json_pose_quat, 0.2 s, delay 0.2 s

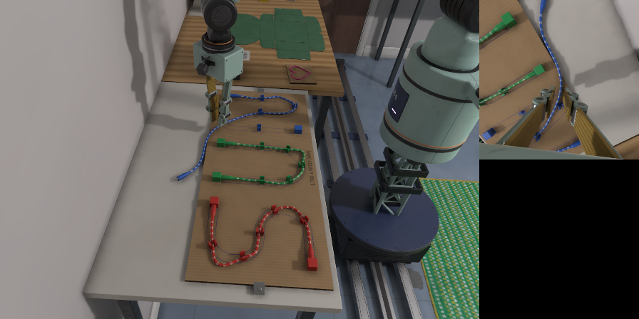R 755 182 50, 0 0 -100, 78 -62 0, 23. Camera 677 1101 757, 0 -72 -70, -100 -4 4
{"arm": {"position": [0.755, 0.182, 0.050], "rotation": [0.000, 0.900, 0.435, -0.002], "gripper": 0.023}}

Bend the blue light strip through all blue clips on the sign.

{"arm": {"position": [0.759, 0.181, 0.031], "rotation": [0.001, 0.904, 0.428, -0.002]}}
